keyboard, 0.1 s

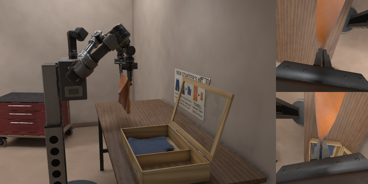R -61 303 1815, 0 100 0, 82 0 58, 5. L -151 303 2204, 0 100 0, -97 0 -23, 4. Base. Camera 717, 0 22 98, 100 1 0

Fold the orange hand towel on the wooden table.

R> x2 L> x2
